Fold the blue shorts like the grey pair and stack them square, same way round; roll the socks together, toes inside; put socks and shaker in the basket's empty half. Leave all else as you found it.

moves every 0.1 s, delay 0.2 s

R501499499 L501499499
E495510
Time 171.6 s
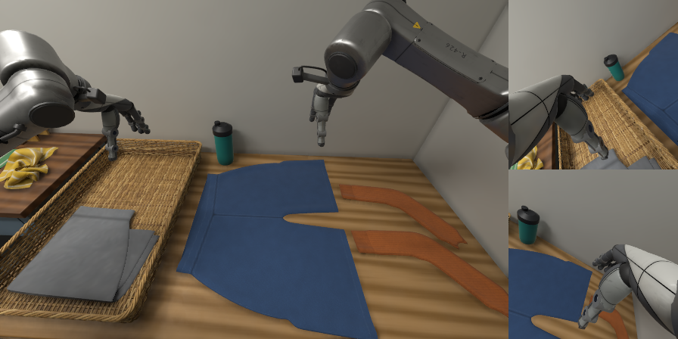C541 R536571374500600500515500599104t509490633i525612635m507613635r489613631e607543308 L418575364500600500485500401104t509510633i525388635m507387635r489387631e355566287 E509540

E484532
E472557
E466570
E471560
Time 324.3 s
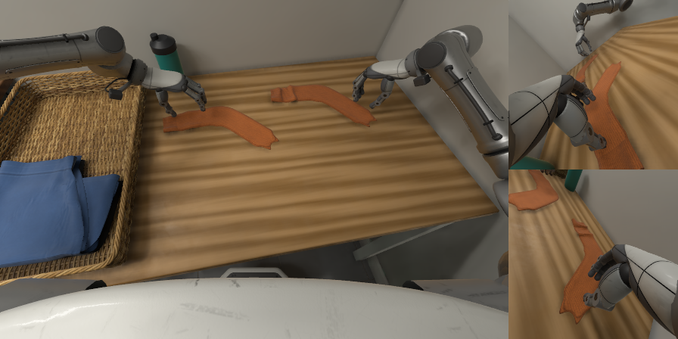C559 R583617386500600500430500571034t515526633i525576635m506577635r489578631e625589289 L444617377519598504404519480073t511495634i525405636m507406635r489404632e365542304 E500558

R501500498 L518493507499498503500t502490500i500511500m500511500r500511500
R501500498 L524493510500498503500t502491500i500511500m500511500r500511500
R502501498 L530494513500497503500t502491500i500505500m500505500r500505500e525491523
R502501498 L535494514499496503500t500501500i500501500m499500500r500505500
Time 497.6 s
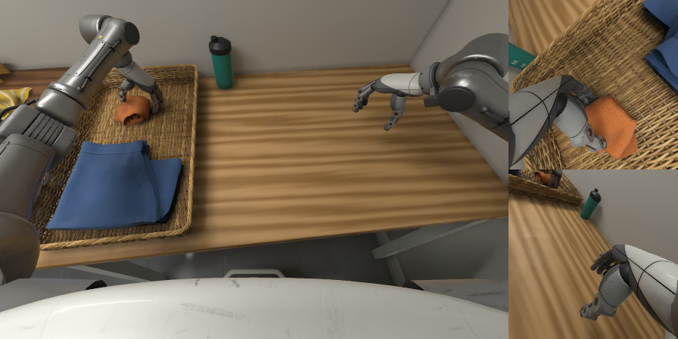C559 R577608360500600500441500581078t511504634i525597636m506598635r489598631e642574270 L394632397455589495411455491084t511498634i525397635m506399635r489400631e390581315 E500558

L502498498500500495500i500502500
L502498498500500495500i500505501
L503498499501500495500i500506501
L503498498501500495500
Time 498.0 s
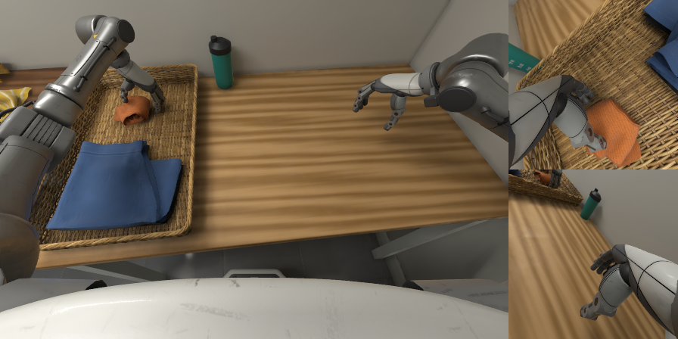C559 R577608360500600500441500581078t511504634i525597636m506598635r489598631e642574269 L396632397461592496408461491084t511498634i525395635m506400635r489400631e389581314 E500558

L502498498
hold
L500499499500500499500
hold
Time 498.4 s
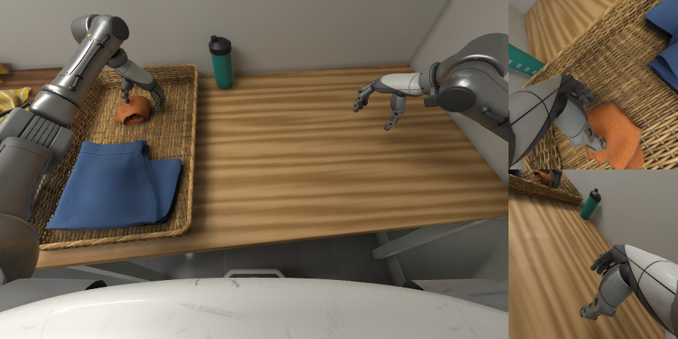C559 R577608360500600500441500581078t511504634i525597636m506598635r489598631e642574269 L397632397466594497407466490082t511498634i525400636m506400635r489400631e388581314 E500558

hold
L500491499501500499500t499503500i500496500m500497500r500496500
L500483499501500497500t499507500i500493500m500493500r500493500
L500476499502500495500t498510500i500491500m500490500r500491500
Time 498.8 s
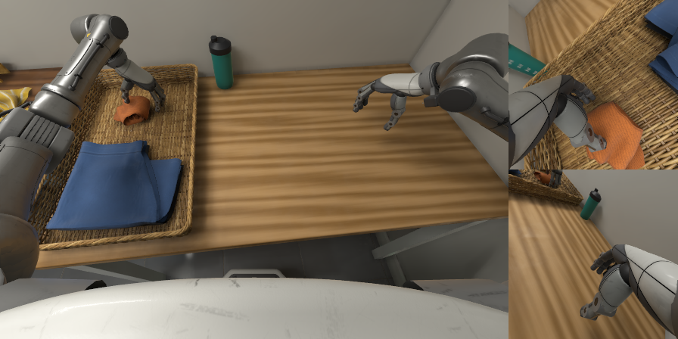C559 R577608360500600500441500581078t511504634i525597636m506598635r489598631e642574269 L397632397467594497406467490082t511498634i525400636m506400635r489400631e388581314 E500558

L501473500502500494500t499509499i500492499m500490500r500492500
L501472500503500494500i500495499m500494500r500494500
L502471501504501494500
L504471502506501494500
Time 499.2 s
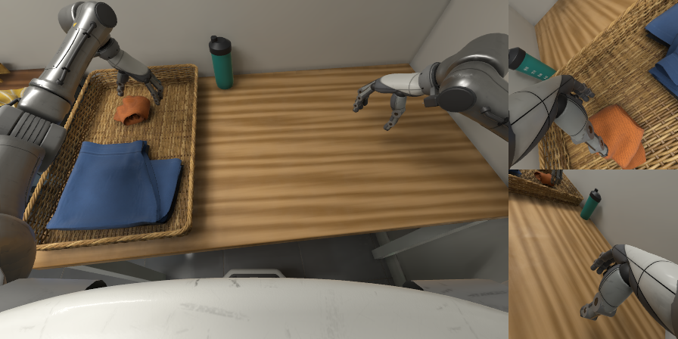C559 R577608360500600500441500581078t511504634i525597636m506598635r489598631e642574269 L398622398473596500404473490103t509509633i525390635m506389635r488389631e385578313 E500558

L506472503508501493500
L507475504509501493500
L507478505508502494500
L508482505507502495500
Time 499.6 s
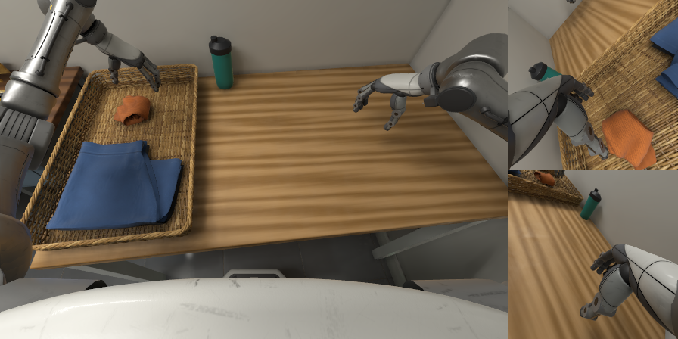C559 R577608360500600500441500581078t511504634i525597636m506598635r489598631e642574269 L400610400482598510402483489104t509510633i525388635m506387635r488387631e382577311 E500558

L507485504506501496500
L504491501
hold
L500499499
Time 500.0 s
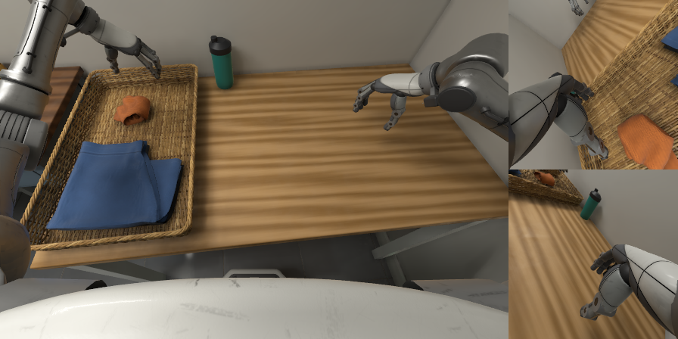C559 R577608360500600500441500581078t511504634i525597636m506598635r489598631e642574269 L403603402489597520401491490104t509510633i525388635m506387635r488387631e382577311 E500558

hold
hold
Le492488499
L501499499e484478496
Le482472495
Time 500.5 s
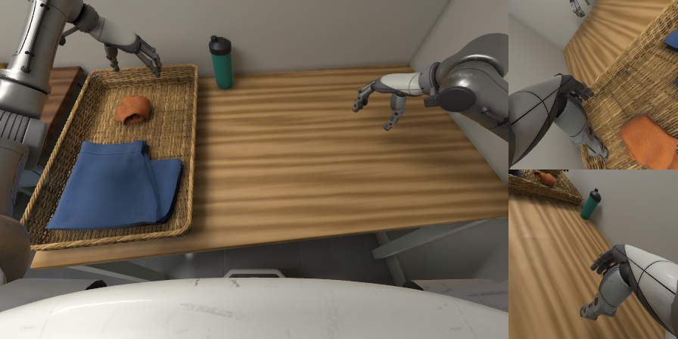C559 R577608360500600500441500581078t511504634i525597636m506598635r489598631e642574269 L404603403489597520401491490104t509510633i525388635m506387635r488387631e380575311 E500558

Le485471497
Le488471498
Le490470498
Le493471500
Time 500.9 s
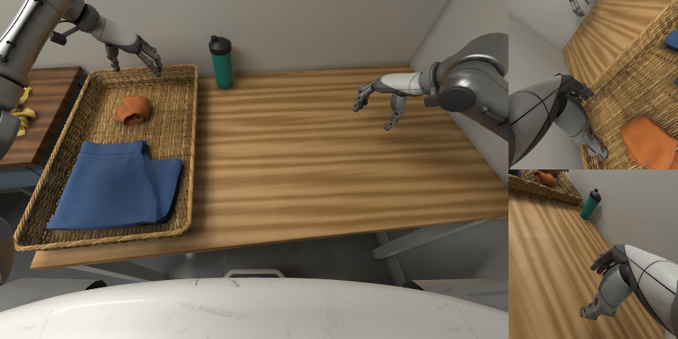C559 R577608360500600500441500581078t511504634i525597636m506598635r489598631e642574270 L404603403489597519401490490104t509510633i525388635m506387635r488387631e373563309 E500558

Le496474501
L499499498
hold
hold
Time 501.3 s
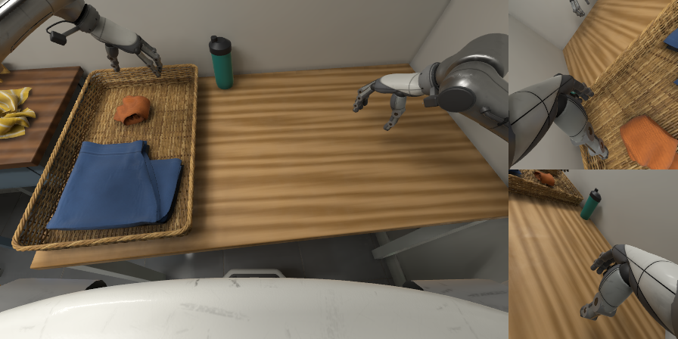C559 R577608360500600500441500581078t511504634i525597636m506598635r489598631e642574270 L404603403489597519401491490104t509510633i525388635m506387635r488387631e370553308 E500558

hold
L507497500503501499500
L515495502505501498500
L521494503506501498500e501501500
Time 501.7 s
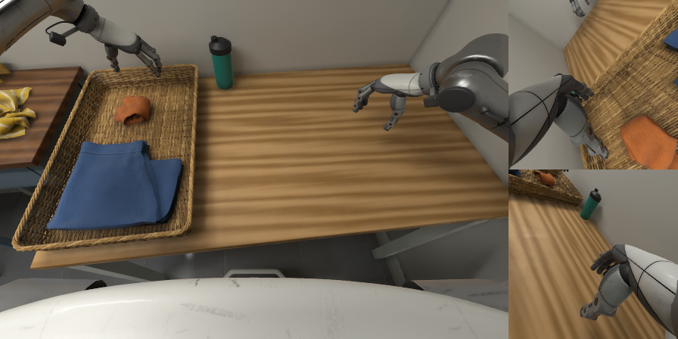C559 R577608360500600500441500581078t511504634i525597636m506598635r489598631e642574269 L404603403489597520401491490104t509510633i525388635m506387635r488387631e370553307 E500558

L524494503508502498500
L526495504509502498500
L527496504509502497500
L529497505510502497500
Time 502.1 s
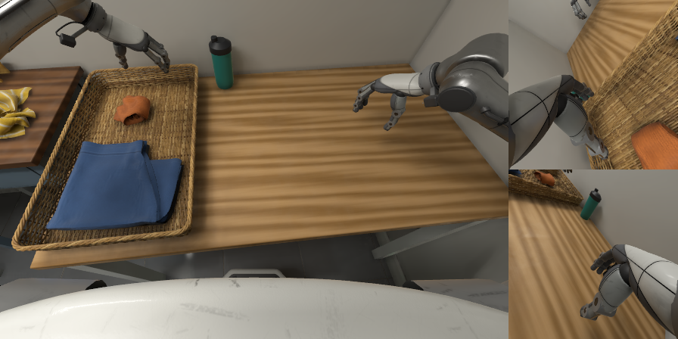C559 R577608360500600500441500581078t511504634i525597636m506598635r489598631e642574270 L413601405492595530401494491104t509510633i525388635m506387635r488387631e369554307 E500558

L531498505511503497500
L533499506511503497500
L533500506512502497500
L534501506512502498500e508510506
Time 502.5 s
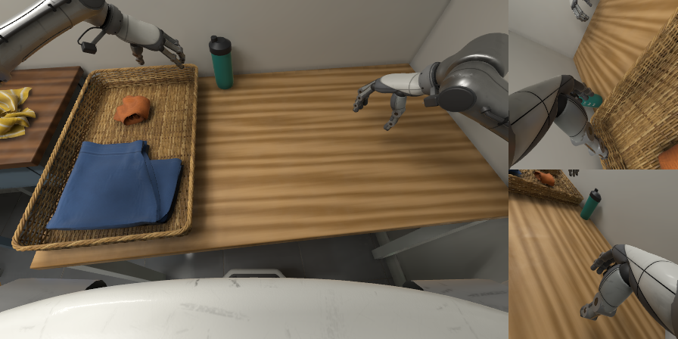C559 R577608360500600500441500581078t511504634i525597636m506598635r489598631e642574270 L426600408497590543400499494104t509510633i525388635m506387635r488387631e370558307 E500558

L534504506511502499500
L535507506510502500500
L534510505510501501500
L533512505510501501500
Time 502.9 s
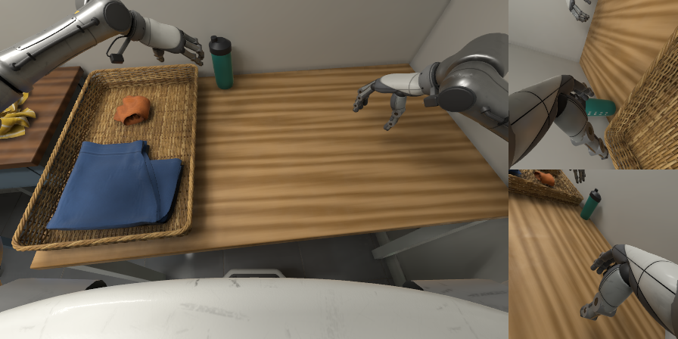C559 R577608360500600500441500581078t511504634i525597636m506598635r489598631e642574270 L440601412500582557400502497104t509510633i525388635m506387635r488387631e374563309 E500558

L531513506510501500500
L527513507510501500500
L524513508509501501500
L521512509506500501500
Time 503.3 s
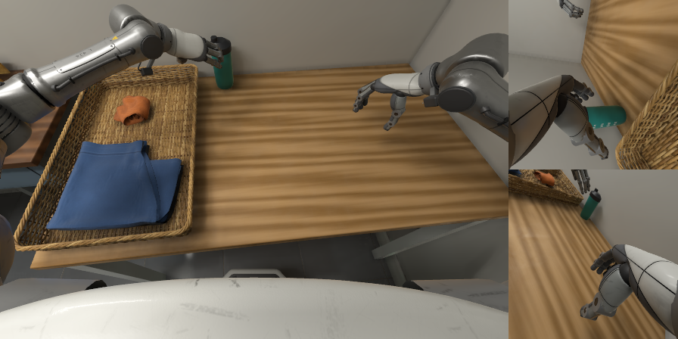C559 R577608360500600500441500581078t511504634i525597636m506598635r489598631e642574270 L454606416500574568400501499104t509510633i525388635m506387635r488387631e380571312 E500558

L518512510504500500500
L514511511
L511510509502500500500
L506505505502500500500
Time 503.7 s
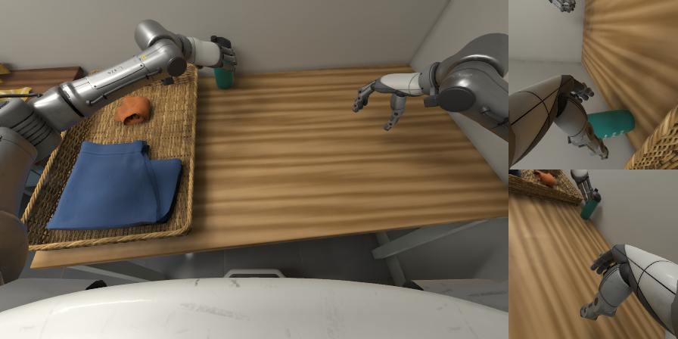C559 R576608360500600500441500581078t511504634i525597636m506598635r489598631e642574270 L463611421499568573400500499104t509510633i525388635m506387635r488387631e387577315 E500558

hold
hold
hold
hold
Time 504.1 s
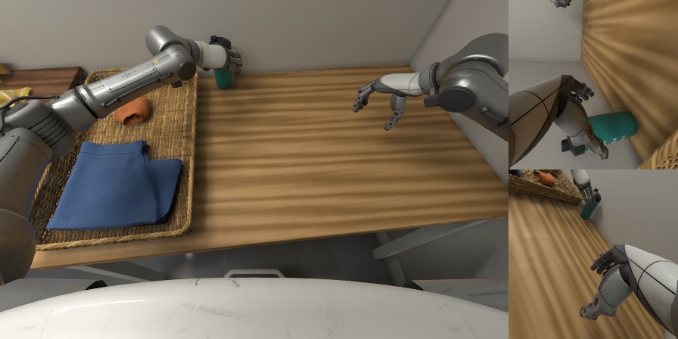C559 R576608360500600500441500581078t511504634i525597636m506598635r489598631e642574269 L465613423499567574400500499104t509510633i525388635m506387635r488387631e389578316 E500558

hold
L498499500
hold
hold
hold
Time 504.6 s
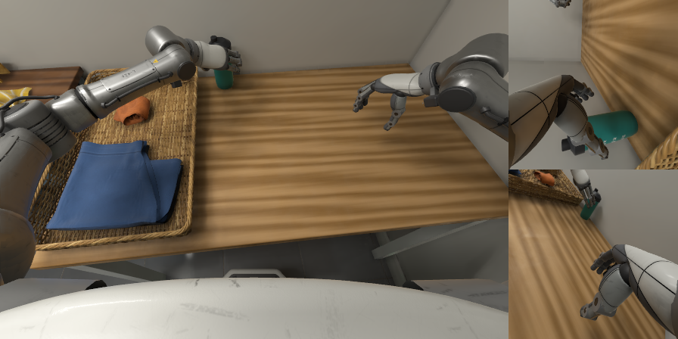C559 R577608360500600500441500581078t511504634i525597636m506598635r489598631e642574269 L465613423499567574400500499104t509510633i525388635m506387635r488387631e389578316 E500558

L499499503
L499499508
L500500512
L500500514
L500501515
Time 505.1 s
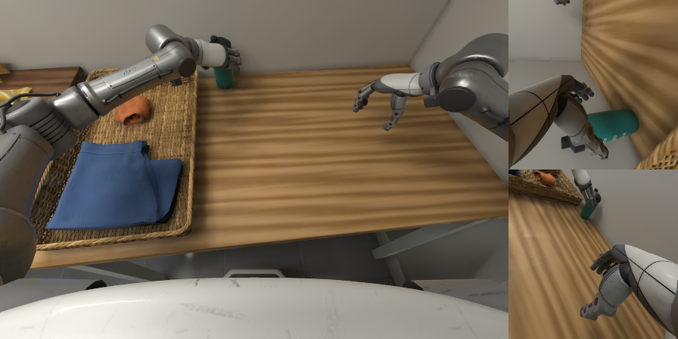C559 R577608360500600500441500581078t511504634i525597636m506598635r489598631e642574270 L465614427499567574400500499104t509510633i525388635m506387635r488387631e392577318 E500558

L500500516
L500500516
L500500515
L499500513
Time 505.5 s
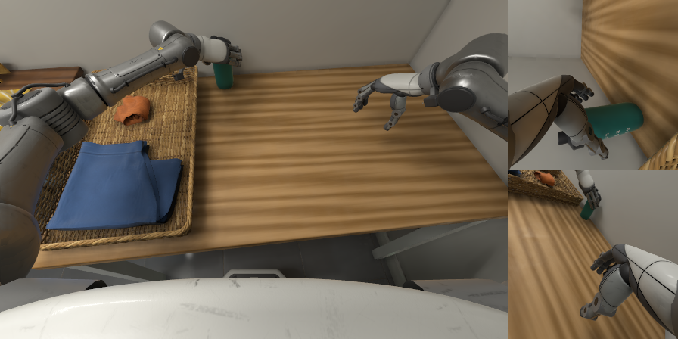C559 R576608360500600500441500581078t511504634i525597636m506598635r489598631e642574269 L465614434500567574400500499104t509510633i525388635m506387635r488387631e397574322 E500558

L499500510
L499498505
hold
hold
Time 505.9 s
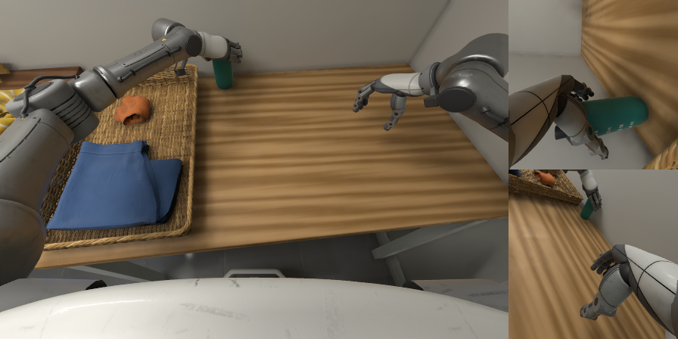C559 R576608360500600500441500581078t511504634i525597636m506598635r489598631e642574269 L465615439500567574400500499104t509510633i525388635m506387635r488387631e402573324 E500558

hold
Lt501495501i500505501m500502500r500502500
Lt501492501i500508501m500506500r500505500
hold
Lt501495500i500505500m500506500r500505500
Lt501496500i500504500m500506500r500505500
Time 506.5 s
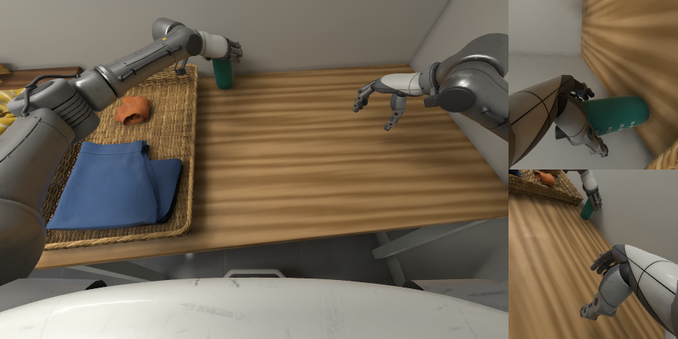C559 R577608360500600500441500581078t511504634i525597636m506598635r489598631e642574269 L465615439499567574400500499095t510504634i525394636m506391635r488390631e402573324 E500558

Lt501495500i500504500m500506500r500505500
Lt501495500i500504500m500505500r500505500
Lt501495500i500504500m500505500r500505500
Lt501495500i500504500m500505500r500505500
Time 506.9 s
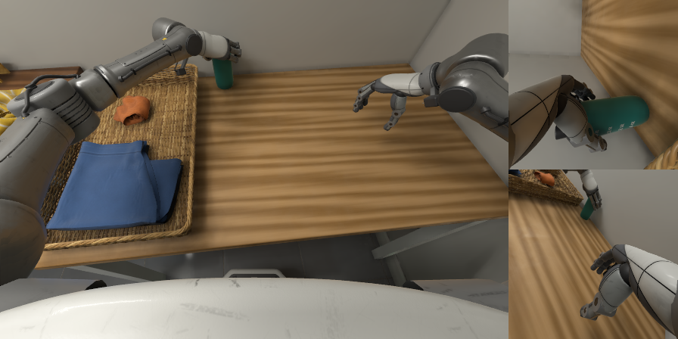C559 R577608360500600500441500581078t511504634i525597636m506598635r489598631e642574269 L465615439499567574400500499083t511498634i525400636m506398635r489396631e402573324 E500558

Lt501495500i500504500m500505500r500505500
Lt501495500i500504500m500505500r500505500
Lt501495500i500504500m500505500r500505500
Lt501495500i500504500m500505500r500505500
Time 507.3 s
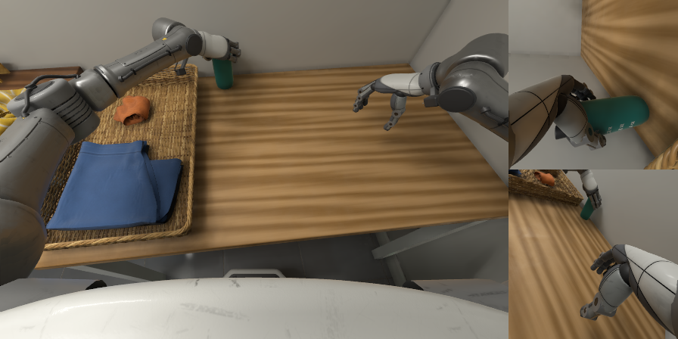C559 R576608360500600500441500581078t511504634i525597636m506598635r489598631e642574269 L465615439499567574400500499072t511493634i525405636m506404635r489403631e402573324 E500558

Lt500499500i499500500m500500501r500506500
Lt500490500i499504500m500502500
Lt501481499i499509500m500504500
Lt501475498i500513500m500507499r500503500
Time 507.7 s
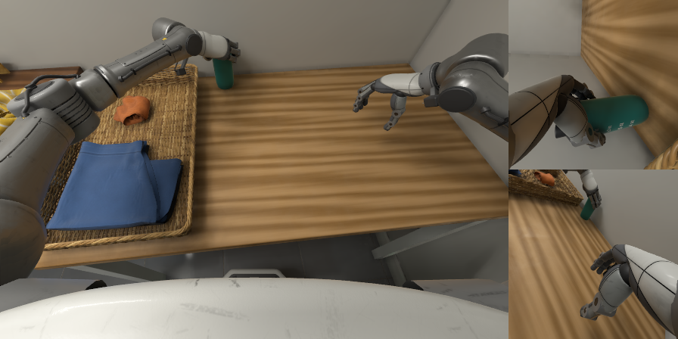C559 R576608360500600500441500581078t511504634i525597636m506598635r489598631e642574269 L465615439499567574400500499069t512492634i525406636m506406636r489409631e402573324 E500558

Lt501477498r500504500
Lt501476497i499514499m500509499
Lt501476497
Lt501476497
Lt501476497
Lt501476497m500508499
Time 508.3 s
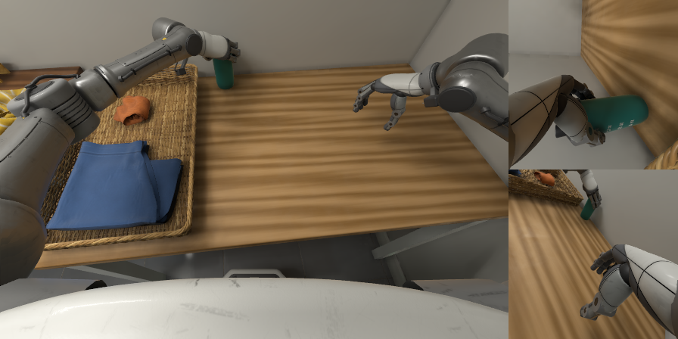C559 R576608360500600500441500581078t511504634i525597636m506598635r489598631e642574269 L465615439499567574400500499066t512489634i525408636m506407636r489410631e402573324 E500558

Lt501476497
Lt501476497
Lt501476497
L499495499t501476497
L499490498t501476497
L499486498t501476497
L499485497t501476497
L499483497t501476497
L499482497t500476497
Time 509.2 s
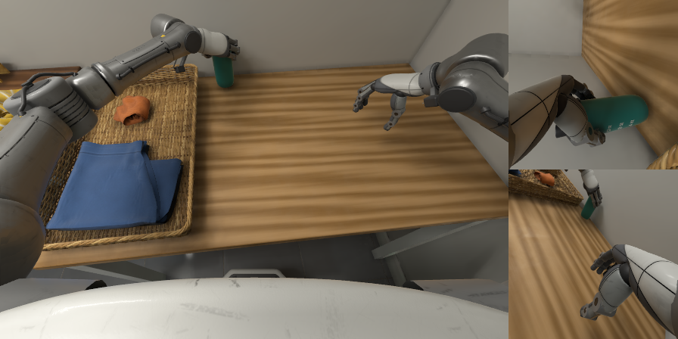C559 R576608360500600500441500581078t511504634i525597636m506598635r489598631e642574269 L465611439499567574400500499066t512489634i525408636m506407636r489410631e401571324 E500558

L499482497500499499500t500476497
L499481496t500476497
L499478495500500500500t500476497
L498476494t500476497
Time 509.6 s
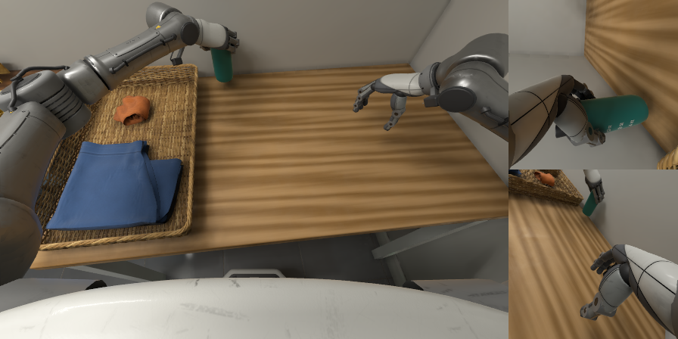C559 R577608360500600500441500581078t511504634i525597636m506598635r489598631e642574269 L465604438499567574400501498066t512489634i525408636m506407636r489410631e399568324 E500558

L497475494t500476497e495486501
L496477494t500476497e495487501
L495480494t500476497e495490500
L495486493t500476497e495494499
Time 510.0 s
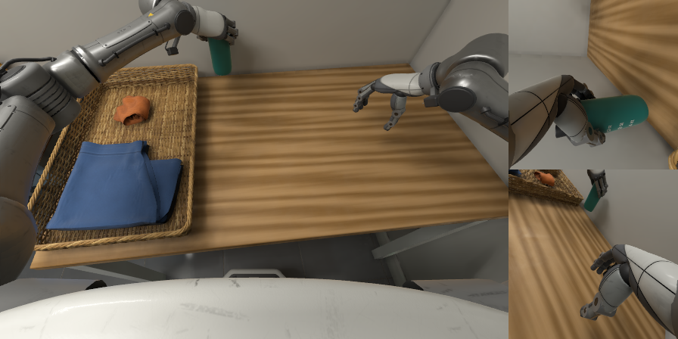C559 R577608360500600500441500581078t511504634i525597636m506598635r489598631e642574269 L464595436499567574400500499066t512489634i525408636m506407636r489410631e395563324 E500558

L492489492t500476497
L489493491t500476497
L485495491t500476496i500513499
L480495491t500476496
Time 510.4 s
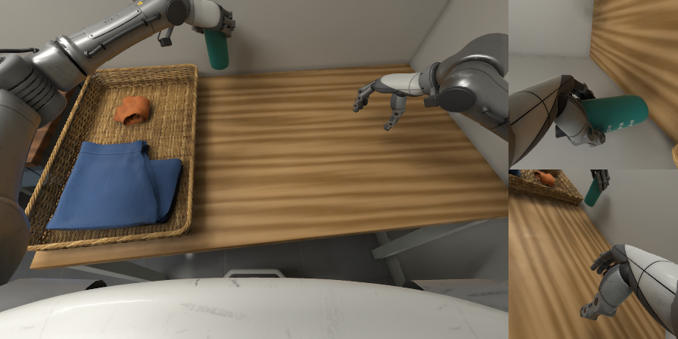C559 R576608360500600500441500581078t511504634i525597636m506598635r489598631e642574269 L461589433499567574400500499066t512489634i525408636m506407636r489410631e391561322 E500558

L476496490t500476497
L474497489t500476497
L472497489t500476497
L472497489t500476497
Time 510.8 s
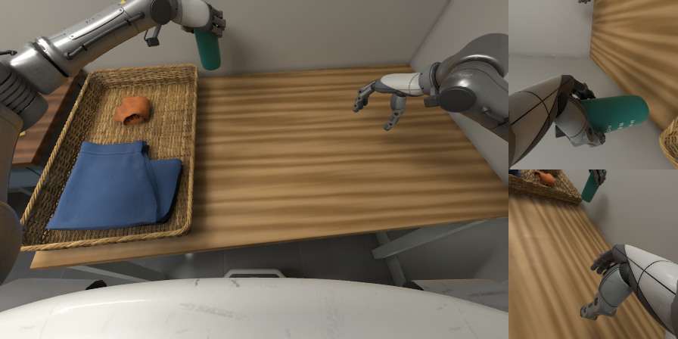C559 R577608360500600500441500581078t511504634i525597636m506598635r489598631e642574269 L453588430499567574400500499066t512490634i526408635m507407636r489410631e384560318 E500558

L473498489t500476497
L474499490t500476497
L474500490t500476497
L474500489t500476497
